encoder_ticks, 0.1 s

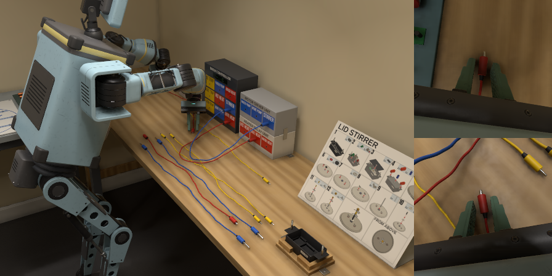R joints 110 -9 -123 48 -72 101 -2, 494 -69 16, -35 -51 -79, -83 56 1, 25. L joints 107 34 -117 40 -110 66 -79, 651 558 16, 11 60 -79, 99 -16 1, 26. Torso joints 422. Base. Camera -513 -1683 970, 49 74 -47, 83 -55 0
3297,1942,651,2593,1229,3198,2030,25,3263,2437,721,2499,792,2800,1146,26,422,0,0,2048

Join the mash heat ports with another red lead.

3296,1941,650,2591,1228,3197,2029,0,3264,2438,721,2499,791,2800,1147,0,422,0,0,2048
